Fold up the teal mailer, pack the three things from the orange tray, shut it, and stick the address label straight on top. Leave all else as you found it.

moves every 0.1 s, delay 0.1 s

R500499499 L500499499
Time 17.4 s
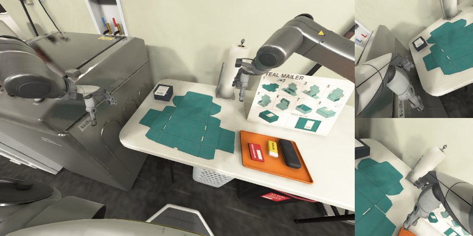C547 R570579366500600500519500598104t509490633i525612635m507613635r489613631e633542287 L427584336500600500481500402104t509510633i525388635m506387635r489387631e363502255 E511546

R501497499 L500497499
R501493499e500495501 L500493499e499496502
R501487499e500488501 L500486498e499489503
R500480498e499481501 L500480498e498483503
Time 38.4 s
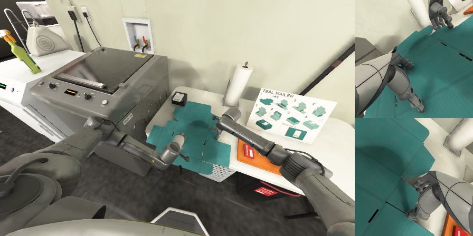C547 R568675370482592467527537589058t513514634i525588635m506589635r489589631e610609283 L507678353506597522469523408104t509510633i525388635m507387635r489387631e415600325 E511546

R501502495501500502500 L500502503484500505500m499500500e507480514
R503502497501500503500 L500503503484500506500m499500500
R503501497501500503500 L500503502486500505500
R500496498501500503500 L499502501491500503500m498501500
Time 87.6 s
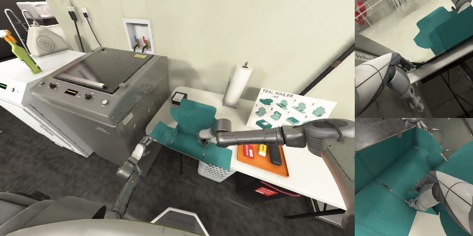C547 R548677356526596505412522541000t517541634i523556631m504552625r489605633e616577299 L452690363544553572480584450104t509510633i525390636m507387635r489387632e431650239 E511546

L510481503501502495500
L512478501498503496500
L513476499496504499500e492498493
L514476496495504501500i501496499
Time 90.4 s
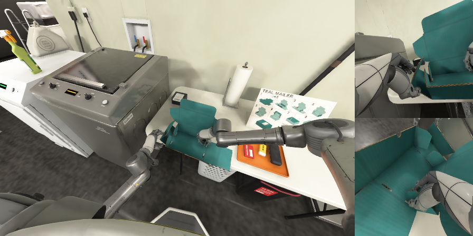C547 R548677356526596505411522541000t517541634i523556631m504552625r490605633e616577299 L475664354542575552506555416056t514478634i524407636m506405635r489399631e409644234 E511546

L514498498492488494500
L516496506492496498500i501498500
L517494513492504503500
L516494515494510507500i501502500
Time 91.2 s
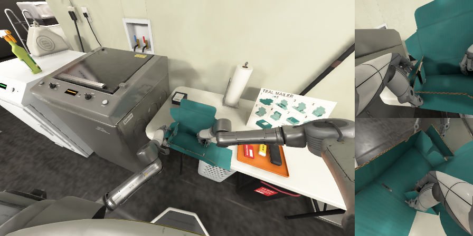C547 R548677356526596505411522541000t517541634i523556631m504551625r490605633e617577299 L487662359538584538500542409085t510500634i525398635m506399635r489399631e408643254 E511546

L506498499503510507500t500498500i500503501
L504499499502506504500
hold
Lt500497500
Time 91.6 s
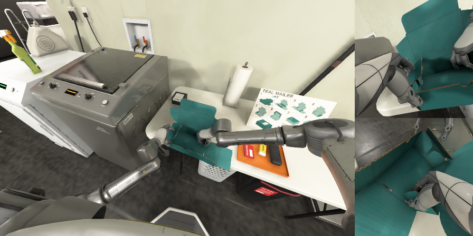C547 R548677356526596505412522541000t517541634i523556631m504552625r489605633e617577299 L489661359535586537486544411084t510500634i525400636m506399635r489399631e404641258 E511546

hold
L499500500500501500500
L497500499501505501500i500501500
L494500498502509503500t500497500i500501500
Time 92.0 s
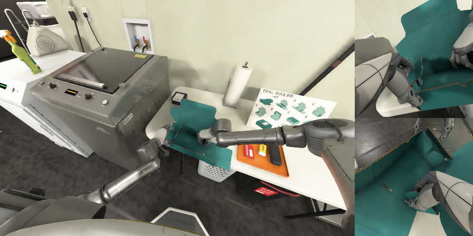C547 R548677356526596505411522541000t517541634i523556631m504552625r489605633e616577299 L489661359535586537485544412083t511499634i525400636m506399635r489399631e404641258 E511546

L490500498503514504500i500501500
L487500498503517504500t500500501
L487499498504518504500t500501500
L489500499505519504500t500502500
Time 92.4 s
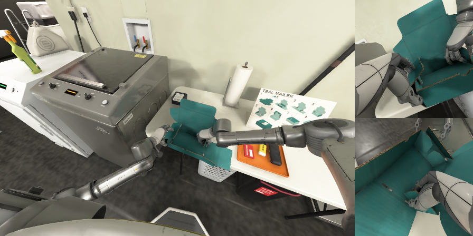C547 R548677356526596505411522541000t517541634i523556631m504552625r489605633e616577299 L485661358537586534465547419082t511497634i525398635m506399635r489399631e388631265 E511546

L490500501505519504500
L492500503505519504500
L493500504506518504500i500503500
L496500507506517504500
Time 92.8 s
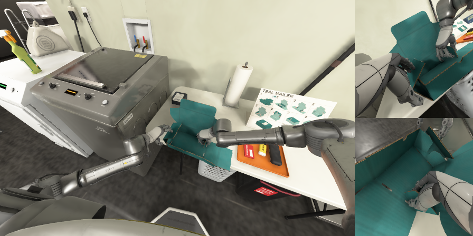C547 R548677356526596505411522541000t517541634i523556631m504552625r489605633e617577299 L481661358541586531442550436083t511498634i525398635m506399635r489399631e378619274 E511546

L502500515505512503500i501503500
L509500521504506503500
L517499521504500504500i501502501
L523499516506497507500i500501501
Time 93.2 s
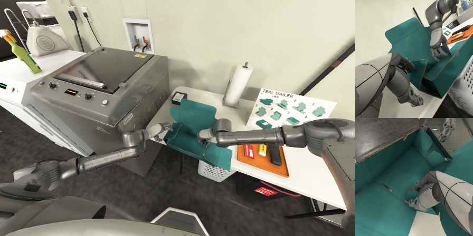C547 R548677356526596505412522541000t517541634i523556631m504551625r490605633e617577299 L483661365541586531432552449082t511499634i525401635m506399635r489399631e380615284 E511546

L527499508507496511500e522509519
L527500502508497513500e521505521
L524500499508499514500i500499500
L518500498506501512500i500499500
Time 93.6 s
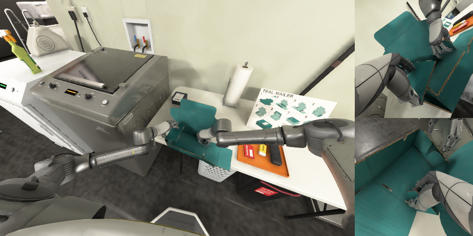C547 R548677356526596505412522541000t517541634i523556631m504552625r489605633e617577299 L491661369529587540428547450082t511499634i525401636m506399635r489399631e386617290 E511546

L510500499503501507500
L503500499
Lt500499500
hold
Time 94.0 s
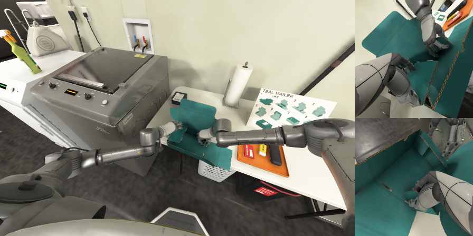C547 R548677356526596505412522541000t517541634i523556631m504552625r489605633e616577299 L496661369519587545422542453083t510499634i525400636m506399635r489399631e389617295 E511546

Li501500499
hold
L501500499
hold
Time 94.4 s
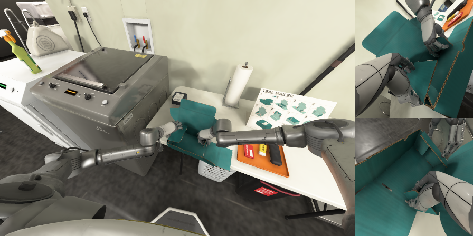C547 R548677356526596505411522541000t517541634i523556631m504552625r489605633e617577298 L496661369520587545422542453083t511498634i525399635m506399635r489399631e389617295 E511546

hold
L497500496498498499500i500501501
L493500491496494498500
L489500486494491497500
L487500483493490496500
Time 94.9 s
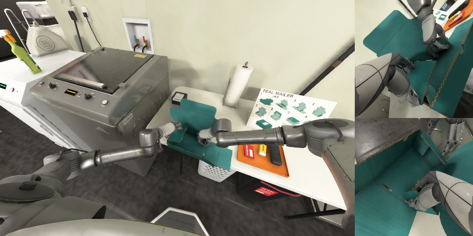C547 R548677356526596505411522541000t517541634i523556631m504552625r489605633e616577298 L494661366519588543426542447083t511498634i525398635m506399635r489399631e388618291 E511546

L486500480495492496500i500503500
L487500479498494497500i500504500
L490501480498493498500
L494501484498491498500
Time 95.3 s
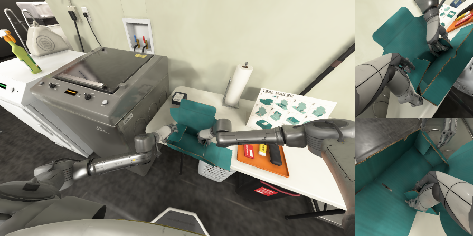C547 R548677356526596505411522541000t517541634i523556631m504552625r489605633e617577299 L488661358520590540435542437083t511498634i525399635m506399635r489399631e384621281 E511546

L500501489497489497500
L504501493496487497500i501503501e516517488
L507500496496485496500e521519492
L508500499496485496500i500504501e524519494
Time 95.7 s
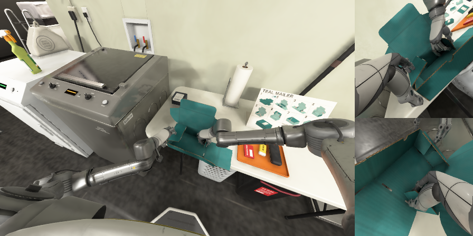C547 R548677356526596505411522541000t517541634i523556631m504552625r489605633e616577299 L488662354518591538449542425083t511498634i525399635m506399635r489399631e390629274 E511546

L509500505497489498500e523515500
L510501511499494499500e520509507
L509501512499497500500
L507500509499498500500i501500500
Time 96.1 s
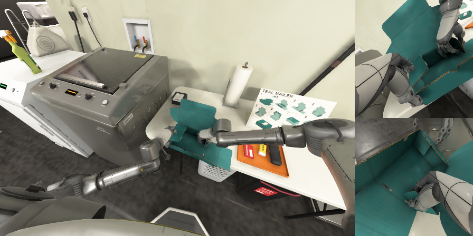C547 R548677356526596505411522541000t517541634i523556631m504552625r489605633e616577299 L491662357516591537461541417082t511499634i525402636m506399635r489399631e397633275 E511546

L505500505500499500500i500499500
hold
L500500500i500498499
hold
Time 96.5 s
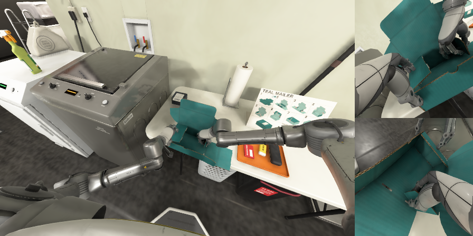C547 R548677356526596505412522541000t517541634i523556631m504552625r489605633e616577299 L493662359516591537462541417083t510500633i525402636m506399635r489399631e398633276 E511546

Li501498500
hold
Lt500498501
L501500499500501501500t500497501
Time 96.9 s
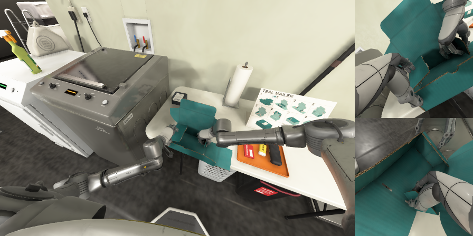C547 R548677356526596505411522541000t517541634i523556631m504552625r489605633e616577299 L493662359516591537462541417084t510500634i525399636m506399635r489399631e398633276 E511546

L503501499500504505500
L505502498499508510500t500499500i500499500
L507504498498510514500t500496500i500502500m500502500r500504500
L507504497498511516500t500490500i500506500m500503500r500506500
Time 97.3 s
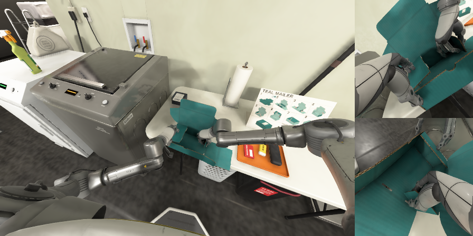C547 R548677356526596505412522541000t517541634i523556631m504552625r489605633e616577299 L494662358510593536453536420084t510499634i525398635m506399635r489399631e398630283 E511546

L503504496500513514500t500486501i500509501m500505500
L498502494501515511500t500490501i500505501m500503501r500502500
L493501492503517508500t500494500i500504500m500505500r500502500
L490500493504518506500t499500499i500502499m500503500r500504500
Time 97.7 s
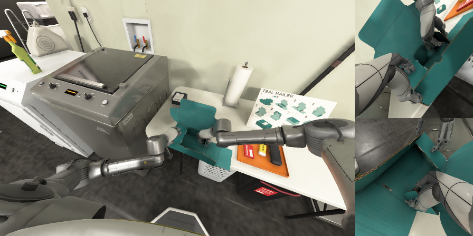C547 R548677356526596505411522541000t517541634i523556631m504552625r489605633e616577299 L494664356499593536433526431070t512490635i525404636m506403635r489404631e393623290 E511546

L489500493505518504500
L490500496505518503500t499501499i500503500m500503500r500505500
L493500501505519503500t499505500i500497500m500495500r500491500e482474512
L497500508506519503500t499504500i501500500m500498500r500495500e487473517
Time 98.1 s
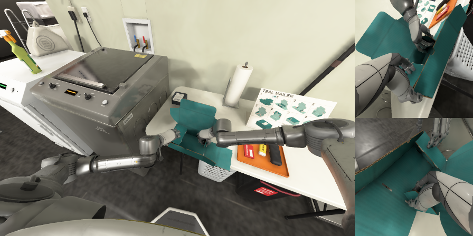C547 R548677356526596505412522541000t517541634i523556631m504552625r489605633e616577299 L490664354504590543416526453069t512490634i524404635m506406635r489409631e384614292 E511546

L499500511506519502500t499507500i501497500m500495500r500492500
L501501514506519502500i501496500m500497500
L504502519505518500500r500497500
L508502524505518499500
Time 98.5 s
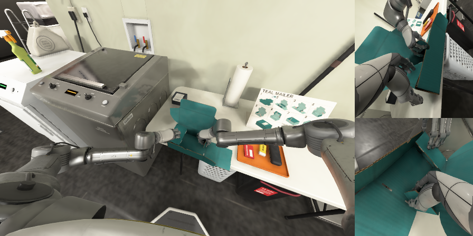C547 R548677356526596505412522541000t517541634i523556631m504552625r489605633e616577299 L491664360513586549406526480081t511497634i525399635m506400635r489400632e382606299 E511546

L511502528505518498500t500501500i499499501
L511502528505517498500i499500501
L510501524504514498500
L507500518503510498500i500502500
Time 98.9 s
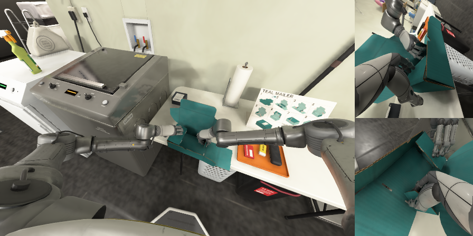C547 R548677356526596505411522541000t517541634i523556631m504551625r489605633e616577298 L495665370528582550404529505084t511499634i525397636m506400635r489399631e387600309 E511546

L504500509502505499500i500503500
hold
Li500503500
L500500500
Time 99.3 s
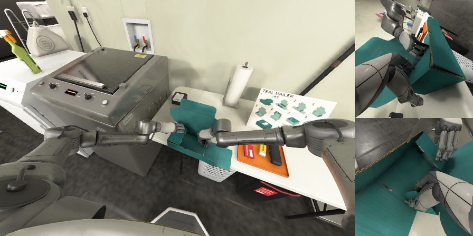C547 R548677356526596505412522541000t517541634i523556631m504552625r489605633e616577298 L497665374532580550405530512083t511499634i525399635m506400635r489399631e389600310 E511546

L501500500t500498500m500503500r500502500
L502500500t501496500i500505500m500505500r500505500
L504499499500501500500t501496500i500506500m500505500
L504499499t501496500i500506500m500505500r500505500
L504499499t501495500i500506500m500505500r500505500
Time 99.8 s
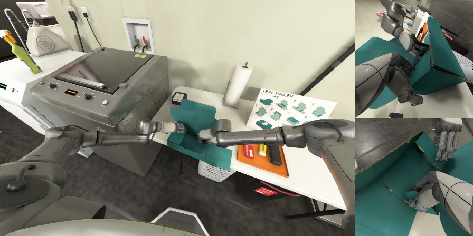C547 R548677356526596505412522541000t517541634i523556631m504552625r489605633e616577298 L498665374533580550406530513075t511495634i525402635m506405635r489404631e390600311 E511546

L504498499t501495500i500506500m500505500r500505500
L504499499500500501500t501495500i500506500m500505500r500505500
L503501500500500502500t501496500i500506500m500505500r500505500
L502505500499501503500t501496500i501506500m500505500r500505500
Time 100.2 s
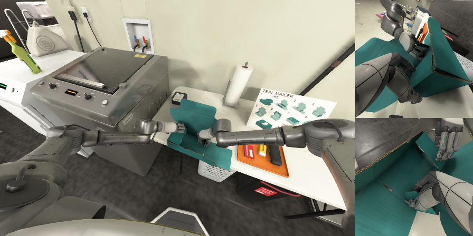C547 R548677356526596505412522541000t517541634i523556631m504552625r489605633e616577298 L499665374532581550405530513063t512489634i524408635m506411635r489410631e391599312 E511546

L500510500498503505500t501495500i501506500m500505500r500505500
L499514500497504508500i501500500m500505500r500505500
L498516500495505511500t501496500m500505500r500505500
L498515500493504512500t501496500m501500500r500505500
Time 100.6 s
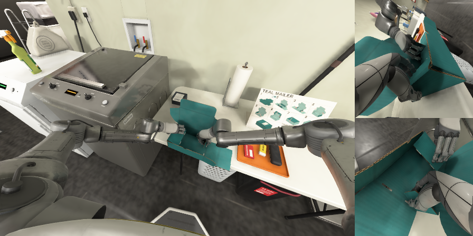C547 R548677356526596505412522541000t517541634i523556631m504552625r489605633e616577298 L499670374528584546404522516054t513484634i525411635m506416635r489417631e395592320 E511546

L498512501493504512500t501496500r500505500
L497510501493503512500t501496500r500505500
L497508502492503510500t501497500r500501500
L497507502492502508500t501497500
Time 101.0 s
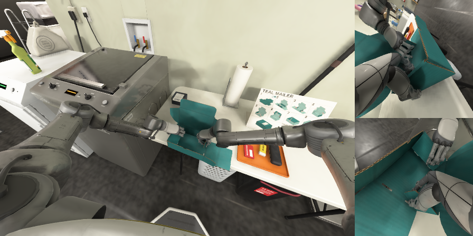C547 R548677356526596505411522541000t517541634i523556631m504552625r489605633e616577298 L498675374516592536402509520050t514479634i525409635m507416635r489421632e405578331 E511546

L497504502495501505500t500497500
L497501501t500497500
L497500500499500501500t500497500r500501500
L499500500499500500500r500501500
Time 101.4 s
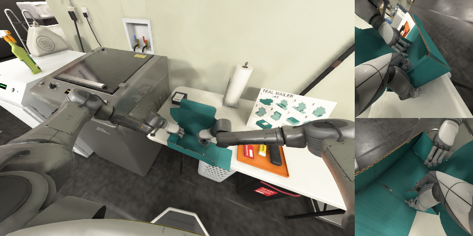C547 R547677356526596505411522541000t517541634i523556631m504552625r489605633e616577298 L496677374511594531402505521047t514476634i525409635m507416635r489420632e408574334 E511546

L500500500t500498500r500501500
Lt500498500
Lt500498500
Lt500498500
Lt500498500
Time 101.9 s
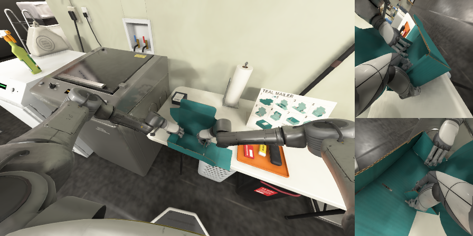C547 R548677356526596505411522541000t517541634i523556631m504552625r489605633e616577298 L496677374511595530402505522042t515471634i525409635m507416635r489419632e409574334 E511546

hold
Lt500498500
hold
Lt500498500
hold
Lt500498500
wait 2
L500500500t500495498i499506500m499503499r500500499
L499500500t501483495i499513500m499506499r500501499
Lt503471489i499519498m500509498r500504499
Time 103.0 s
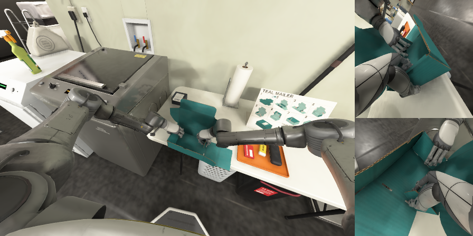C547 R548677356526596505411522541000t517541634i523556631m504552625r489605633e616577298 L496677375511595530402505522036t516468633i525413635m506417635r489418631e409574334 E511546

Lt503471488i499515497m500509497r500505499
L502499499499500500500t502472488i499512497m500511497r500506499
Lt502473489
L502499499t502473489
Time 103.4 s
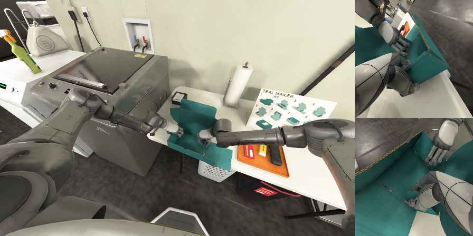C547 R548677356526596505412522541000t517541634i523556631m504551625r490605633e617577298 L495677375511595529402505522023t517462632i524423634m507421634r489420631e409574334 E511546

Lt502473489r500506499
Lt502474488m500508498
L502499498499500499500t501475488
L501498498499500498500t502473488i499510498m500510498r500505499
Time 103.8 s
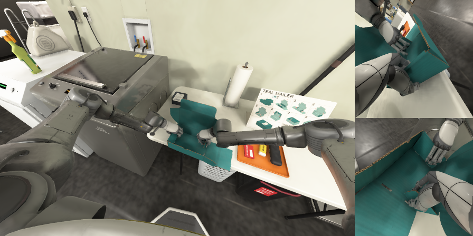C547 R548677356526596505412522541000t517541634i523556631m504551625r490605633e617577298 L495677375511595529402505521019t517460632i524426634m507423634r489422630e409574334 E511546

L501498498500500497500t501473489
L501498499500500496500t501473489r500506499
L502497499500500494500t501473488i500509497m499510497
L502497498500500494500t501474488i500509497m499510497r500506499
